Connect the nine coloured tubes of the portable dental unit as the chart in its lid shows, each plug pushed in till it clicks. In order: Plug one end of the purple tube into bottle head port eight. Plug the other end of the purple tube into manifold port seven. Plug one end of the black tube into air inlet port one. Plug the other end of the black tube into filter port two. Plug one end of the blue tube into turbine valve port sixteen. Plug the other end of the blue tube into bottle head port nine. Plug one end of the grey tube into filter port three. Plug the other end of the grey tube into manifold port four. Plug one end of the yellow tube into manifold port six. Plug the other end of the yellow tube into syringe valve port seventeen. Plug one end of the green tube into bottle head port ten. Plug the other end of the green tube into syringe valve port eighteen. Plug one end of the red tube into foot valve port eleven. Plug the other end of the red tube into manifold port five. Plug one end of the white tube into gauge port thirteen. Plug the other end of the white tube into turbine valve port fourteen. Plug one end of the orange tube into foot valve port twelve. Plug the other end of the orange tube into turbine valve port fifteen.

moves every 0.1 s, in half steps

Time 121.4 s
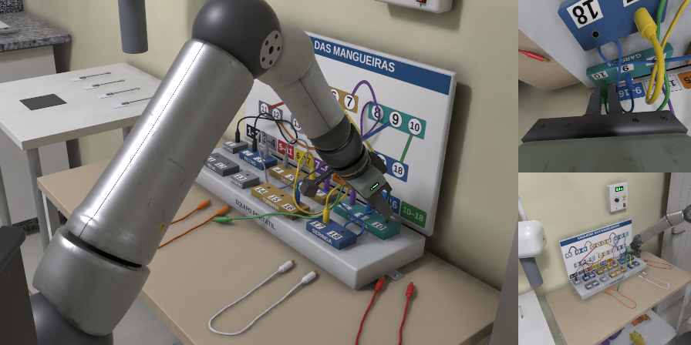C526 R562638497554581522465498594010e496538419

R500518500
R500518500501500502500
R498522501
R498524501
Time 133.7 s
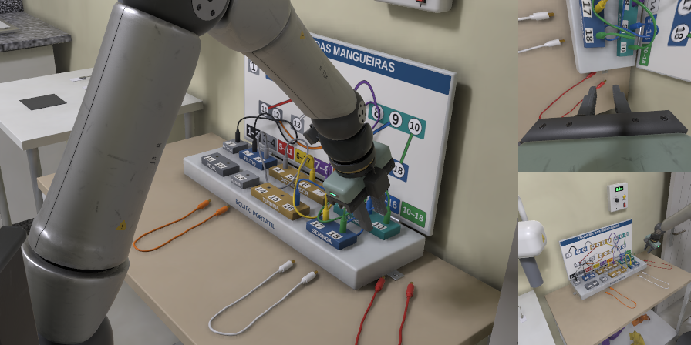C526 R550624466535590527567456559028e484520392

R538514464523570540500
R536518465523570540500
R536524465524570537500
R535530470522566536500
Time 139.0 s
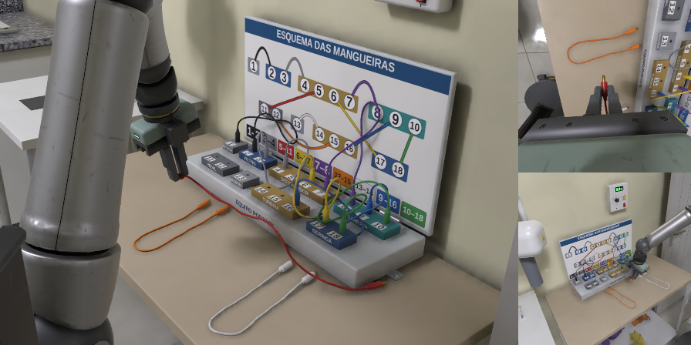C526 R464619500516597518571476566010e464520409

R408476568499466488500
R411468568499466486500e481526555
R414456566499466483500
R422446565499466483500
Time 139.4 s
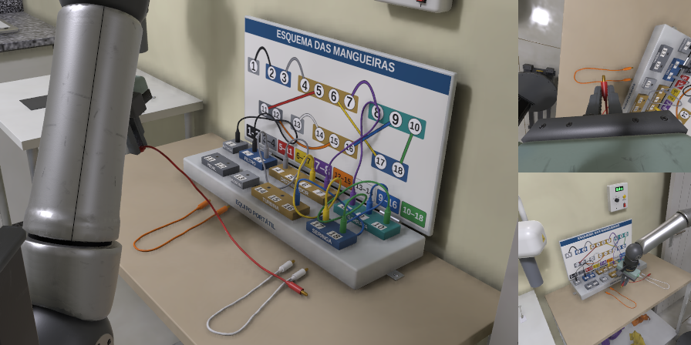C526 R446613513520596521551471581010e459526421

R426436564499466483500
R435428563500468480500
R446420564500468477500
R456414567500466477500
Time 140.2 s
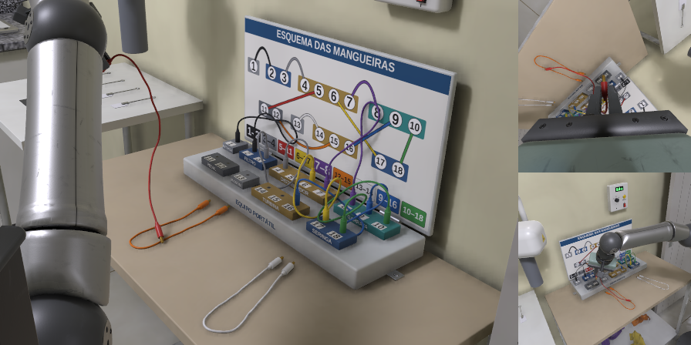C526 R427581544538587533494466594010e440545444

R592518571498470468500e520536533
R598536558497472467500e536522520
R602544550496472465500
R601550546495474464500
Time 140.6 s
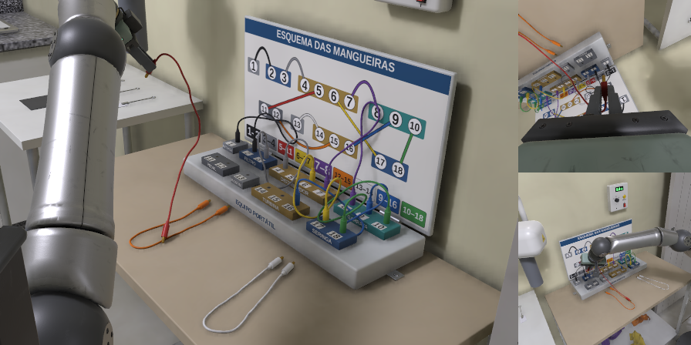C526 R450587560551575541463476590010e446552449

R597556541495476464500
R595562538495478464500
R587572531496482465500
R574586527497486470500
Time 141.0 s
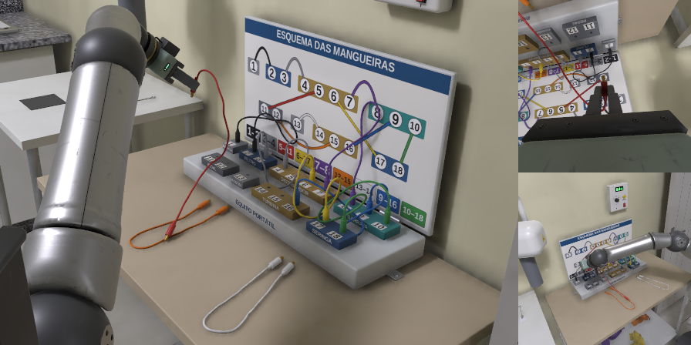C526 R470601568563562548445493583010e452556452

R553592520502490476500e515530519
R535592513505496481500
R522584506508498484500
R510572503509498485500
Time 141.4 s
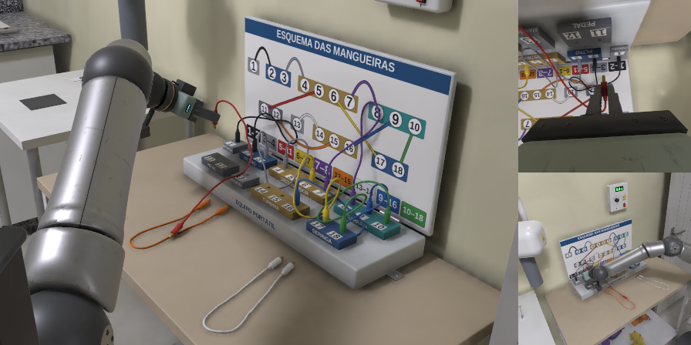C526 R479619571569551551441500580010e452563456

R506558501509500488500
R503546500507500492500
R500526500
hold
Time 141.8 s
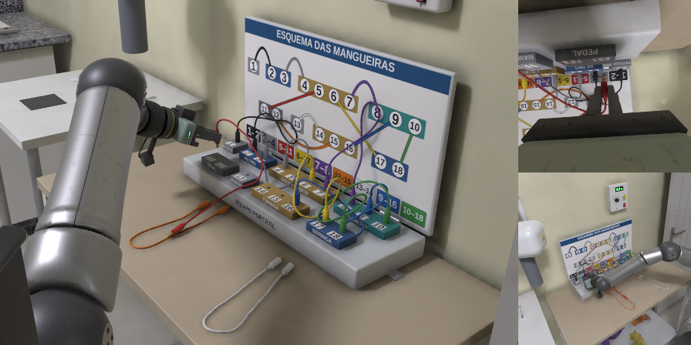C526 R479631572572542555440499580010e449568459

R502500499
hold
hold
hold
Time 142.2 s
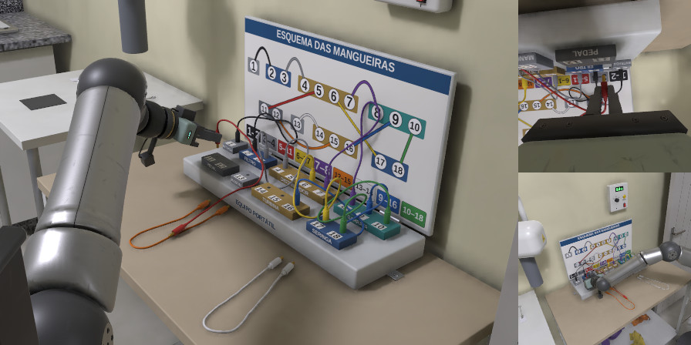C526 R480631572572542555440499580010e450567459

hold
R499512498500500497500
R498522497501500494500
R499524498
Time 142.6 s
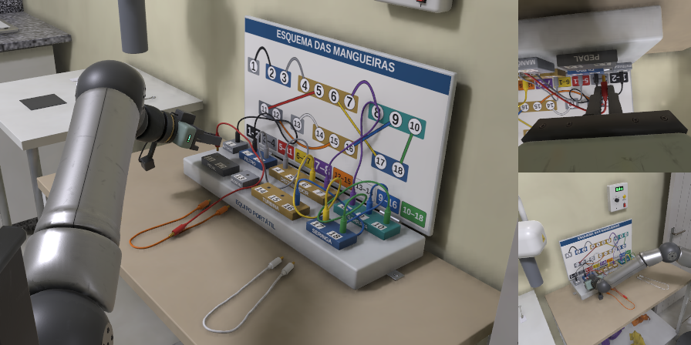C526 R479632571573541555440500580010e449569459

R500518500
R498516501
R498516501
R500516500
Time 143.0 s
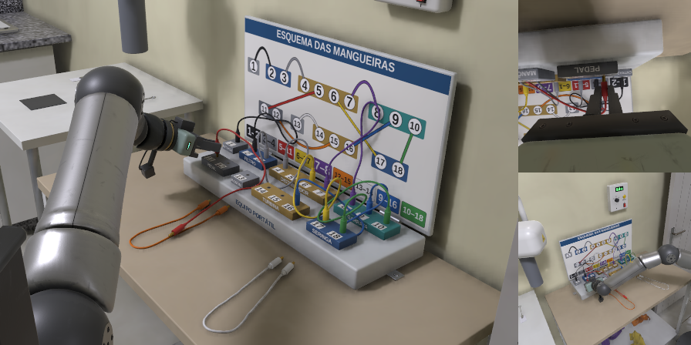C526 R479637572573540555440501580010e448571460

R502516499
R502520499
R502522499
R502526499e509514505
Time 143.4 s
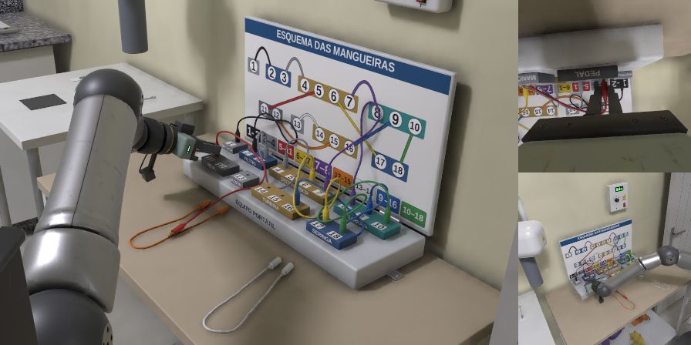C526 R479638571574539555440500580010e448572461

R502530499
hold
hold
R502510499
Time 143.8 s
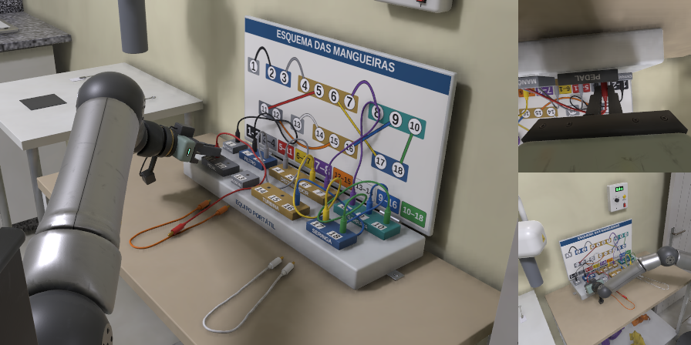C526 R479639571574538556440500580010e448573461

R502502499
R502500499
hold
hold
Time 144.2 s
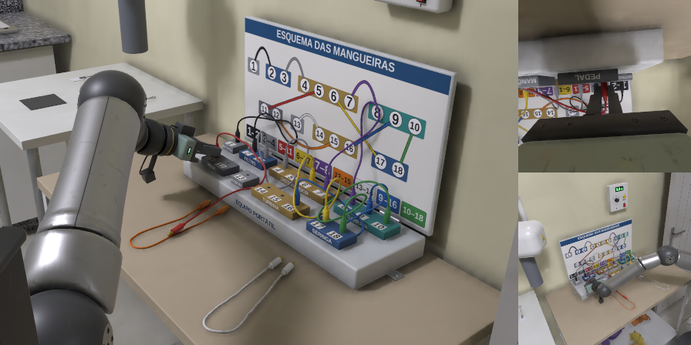C526 R479639572573540555440500580010e449572461

hold
hold
hold
hold
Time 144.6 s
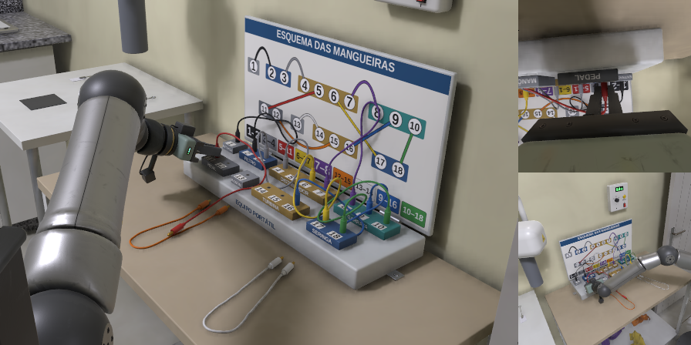C526 R479639572573540555440500580010e449572461

hold
hold
hold
hold
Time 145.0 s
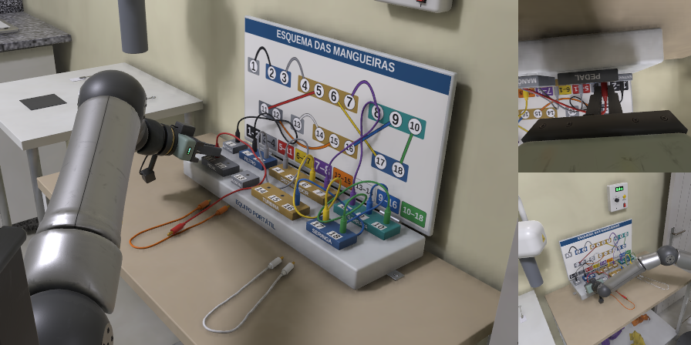C526 R479639571573540555440500580010e449572461

hold
hold
hold
hold
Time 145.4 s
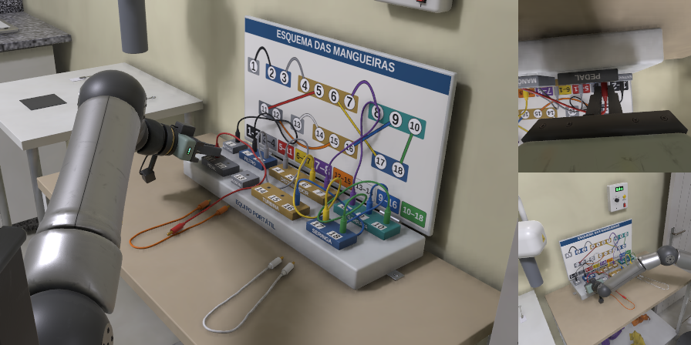C526 R479639571573540555440500580010e449572461

hold
hold
hold
hold
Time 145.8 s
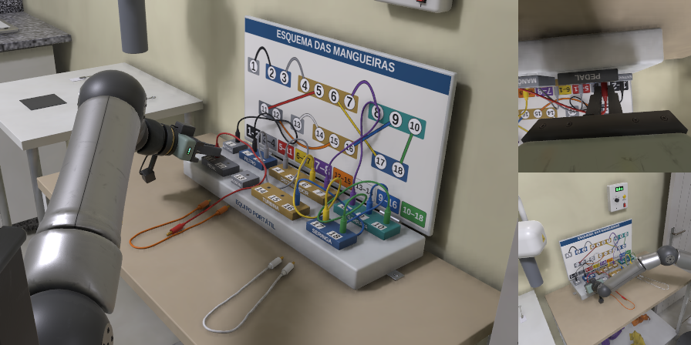C526 R479639571573540555440500580010e449572461

hold
R502500499499500498514
hold
hold
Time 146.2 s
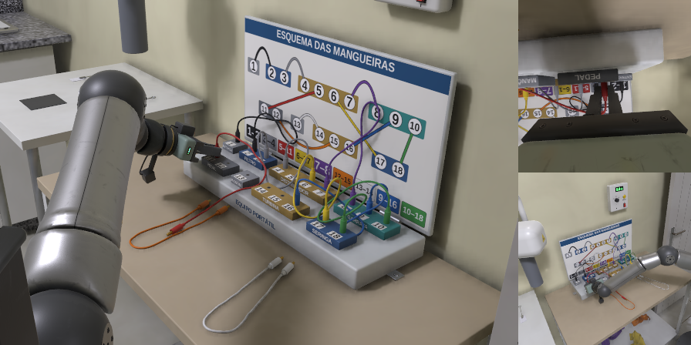C526 R479639572573540555439501580010e449572461

hold
hold
hold
R497498500500500500504
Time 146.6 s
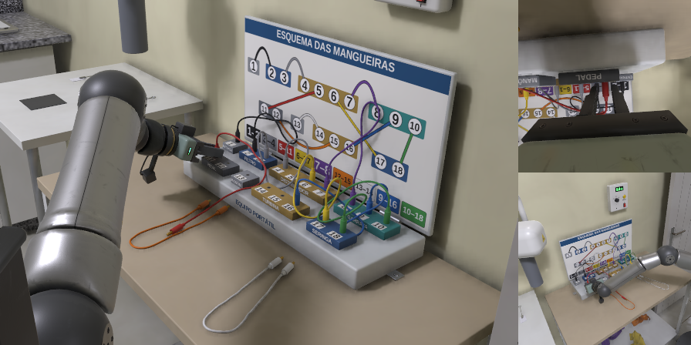C526 R480639571573540555440501580028e449572461

R491492495
R484480489
R478468481498500501500
R472460474496500501500
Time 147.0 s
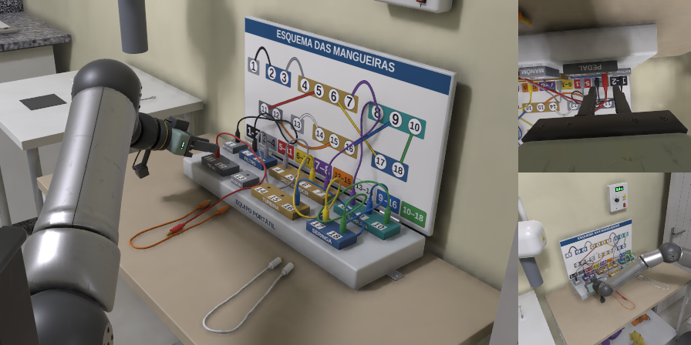C526 R476634568573541555440502580028e448568459

R470450465471496502500
R474444457440492504500
R482442451423486508500
R487448444417480513500e541480488
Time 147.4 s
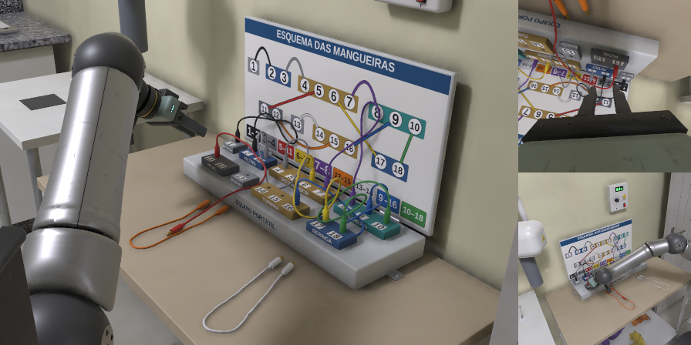C526 R470622558567565536432533566028e451557453

R494456436416472519500e545490493
R498466431417468523500e540500497
R497474427422464530500e538506501
R499486423426462534500e538512504
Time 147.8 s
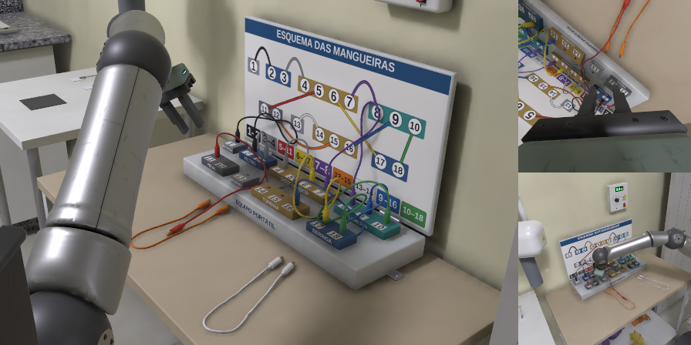C526 R469615542547588504413545520028e460556452

R502500423434462536500e538516504
R502512430445466537500e540516502
R504522446464478525500e536510498
R507528467484492512500
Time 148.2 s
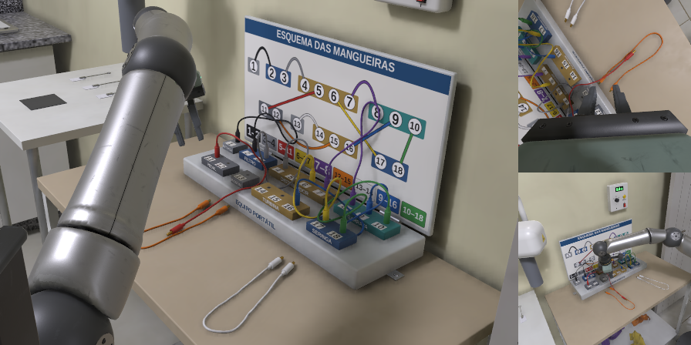C526 R469618529529594481404527488028e468558451

R505522484
R504508495498500501500
R499502498
hold
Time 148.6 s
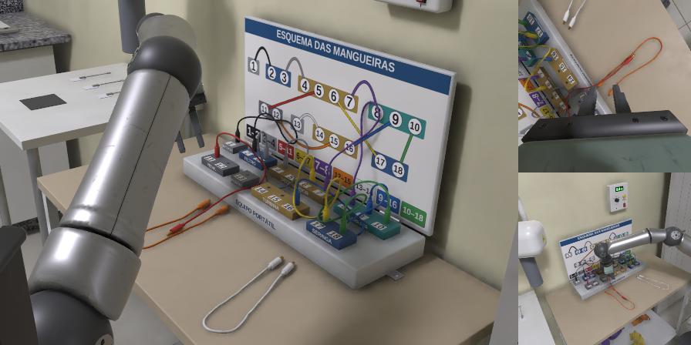C526 R470620528528594480404526488028e470557451

R502502499500500500491
R498510494501504502500
R493520485502510503500
R489534476505524509500
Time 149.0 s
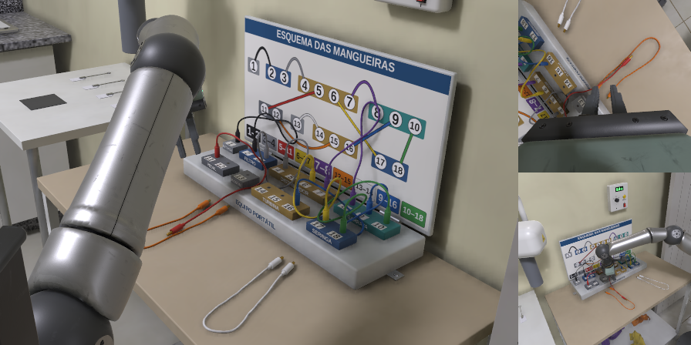C526 R469623525525595480403524494019e471556450

R485546471507542515500
R482562466507558520500
R479574463505568524500
R482580463500572526500
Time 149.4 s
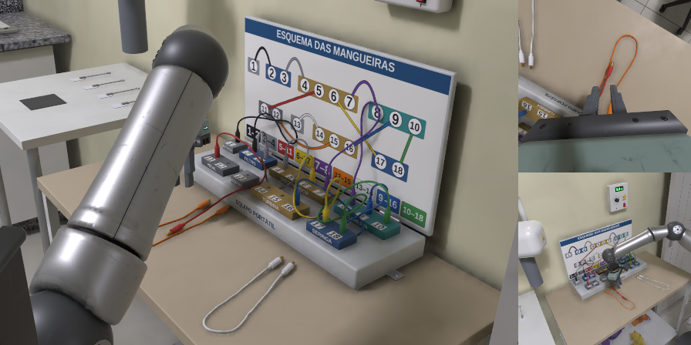C526 R465635519504598479406511533019e479554446

R484582469495572524500e551520491
R487574480495554519500
R492564486497530512500
R495548494499514506500
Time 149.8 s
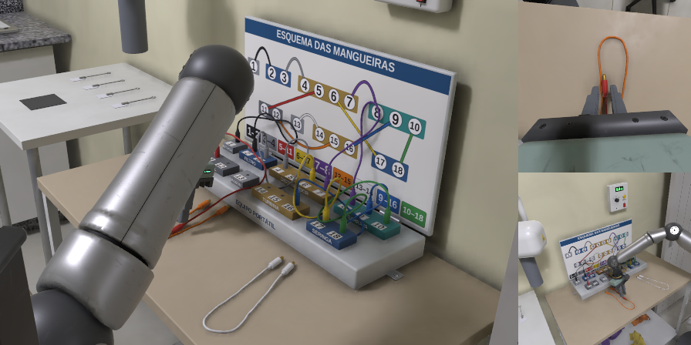C526 R462653513481596479427500568019e488559445

R498534497498504501481
R502520499
R502508499500500500500
R502502499
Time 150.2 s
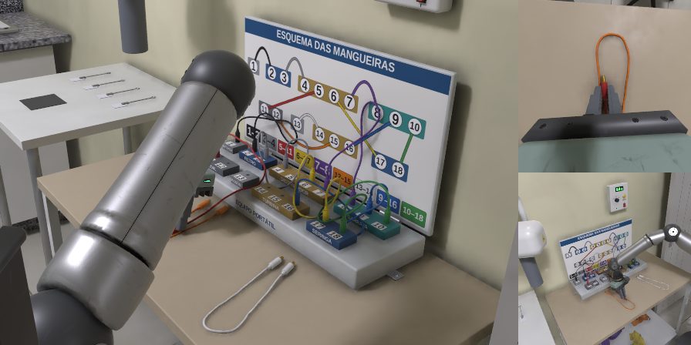C526 R462656513480596478428500569010e488561446

hold
hold
R500484500
R503466500
R505448504
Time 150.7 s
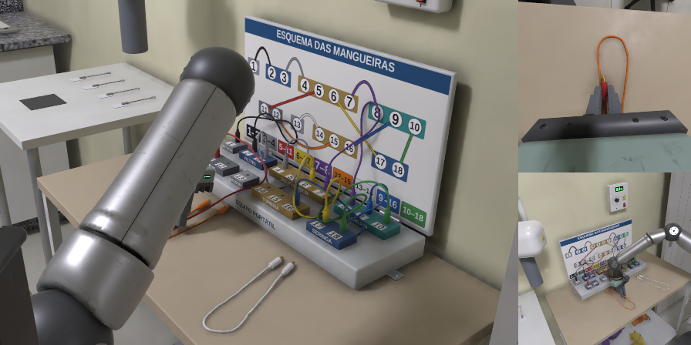C526 R462653513480596478427500569010e488559445

R510436507502500499500
R521424511505504486500e487464483
R535418519509508473500
R554420531517510457500
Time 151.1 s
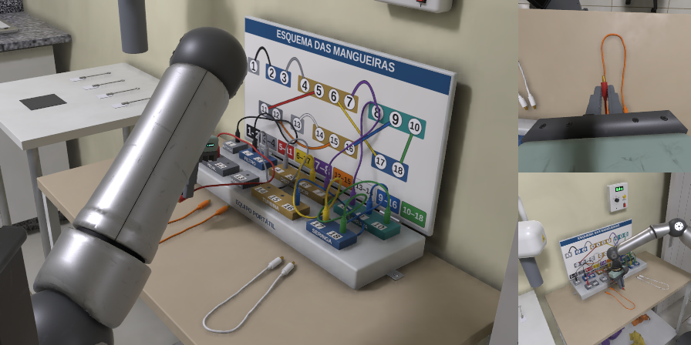C526 R467637516490598483430505571010e485551441

R572424541525514443500
R587434547531516438500
R596448552534516439500
R604462556536516439500e463488501
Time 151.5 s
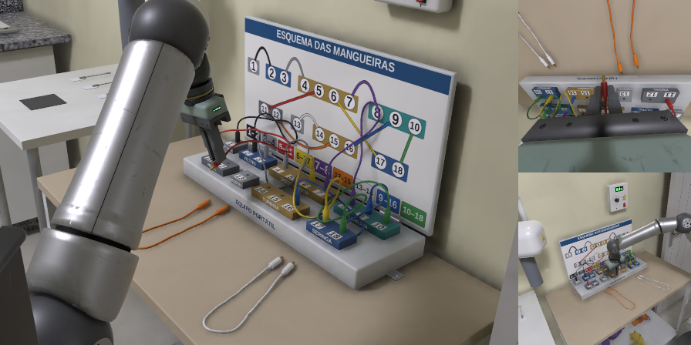C526 R486622526532595503444517581010e473542438

R605472558539514440500e469498509
R606484560542512443500
R604492559543510444500
R598506556544506449500
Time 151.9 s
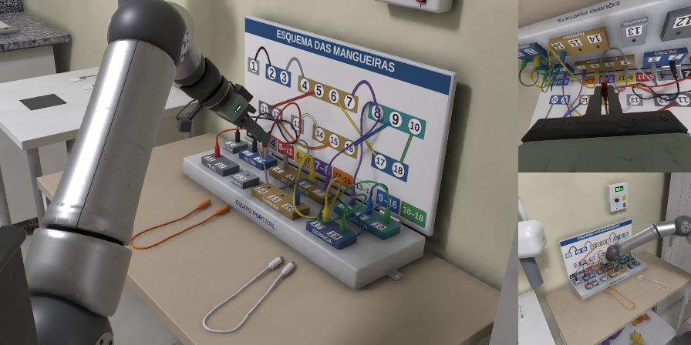C526 R509618539570568523460511591010e466544442

R583518549539504455500
R561538536527502469500
R539552525517500482500e501548534
R524552512
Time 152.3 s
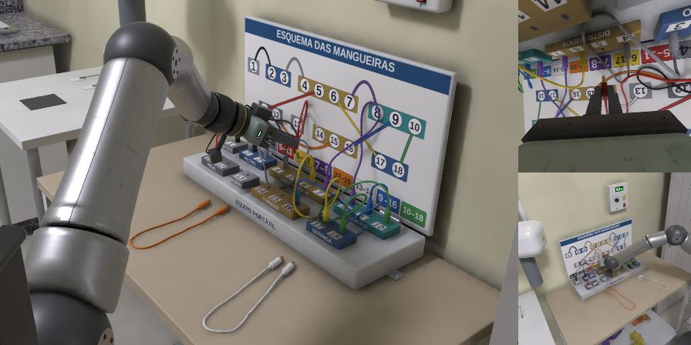C526 R523624547584543533463500593010e463554450

R511546504
R503526500
hold
hold
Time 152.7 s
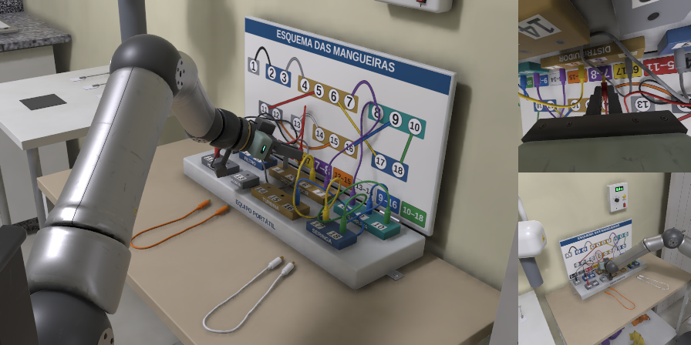C526 R525630548584543533463500593010e464557452

R500502500
hold
hold
R494508505502500493500
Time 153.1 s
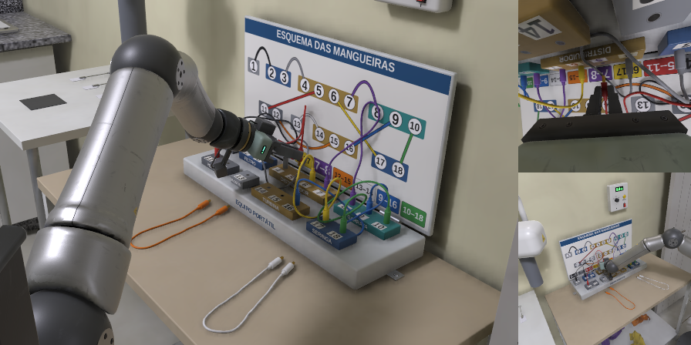C526 R525631548584542533463500593010e464558452

R488516507504500489500
R489522506
R498524501500498497500
R503518498
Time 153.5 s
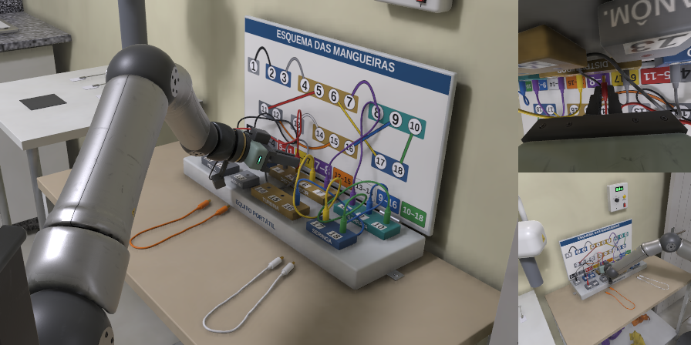C526 R524636549586537535463500593010e462562455

R502508496
R505500496
R506500495
hold
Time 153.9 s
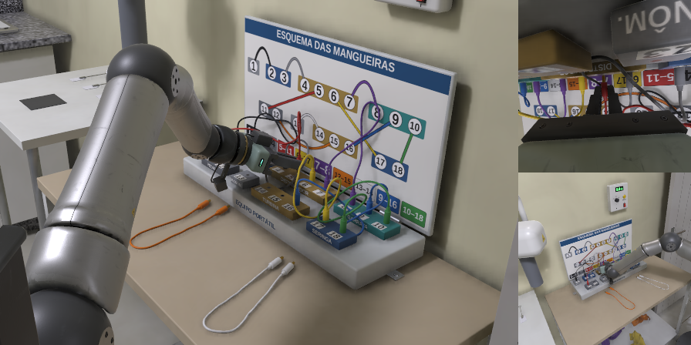C526 R524636548586537535462500593010e462561455

R500502500
R500506500
R500510500
R500514500
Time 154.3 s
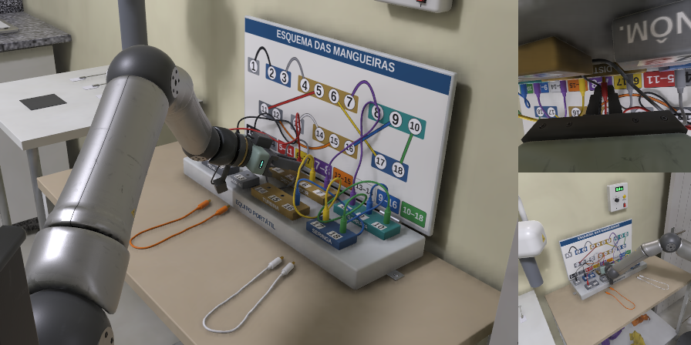C526 R524637548586537535462500593010e462562455

R500516500
R500520500
R500522500
R500524500
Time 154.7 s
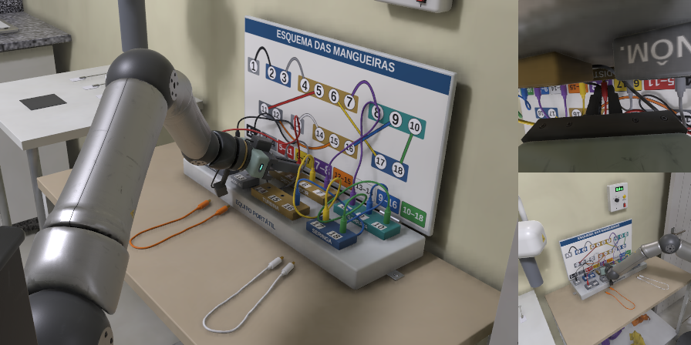C526 R524638548587536535462500593010e461563456

R500526500
R500522500
R500518500498500504500
R500510500
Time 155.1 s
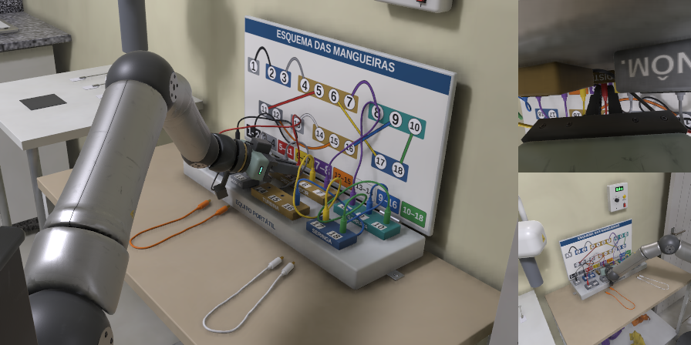C526 R524639548587535535463500593010e461564456

R500502500
hold
hold
R500502500500500500514
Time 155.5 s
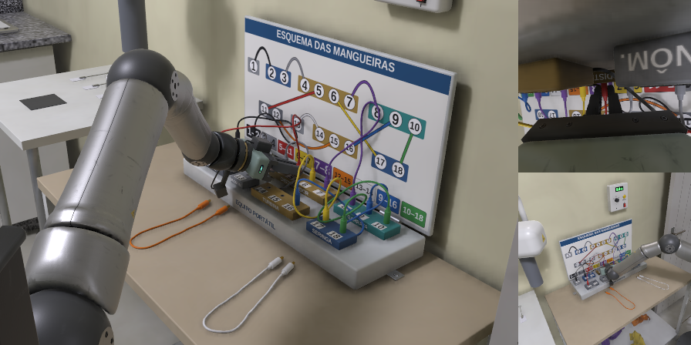C526 R524639548586537535462500593010e461563456

hold
hold
hold
R499496498498500501504
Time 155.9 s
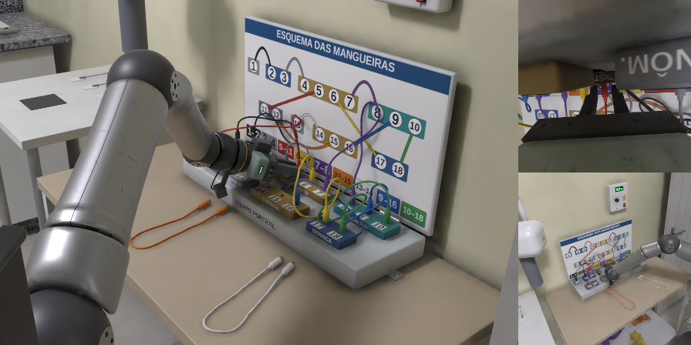C526 R524640548586537535462500593028e461564456

R491486495
R481476489
R470466480
R465456471500500503500
